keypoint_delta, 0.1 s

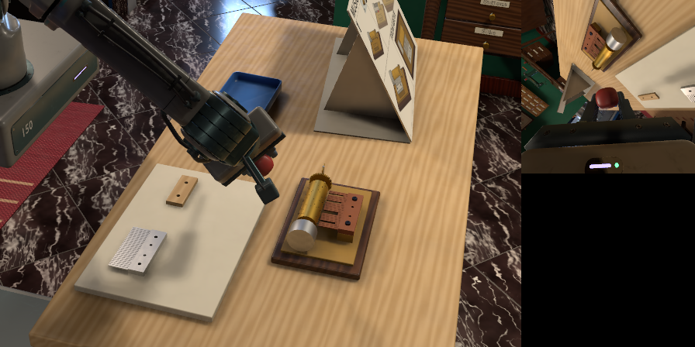R 25 714 1032, 26 69 68, -74 59 -31, 33. Base. Camera 898, 2 58 81, 100 -4 0

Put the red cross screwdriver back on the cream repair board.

R475521479474512497516467526 B500500500
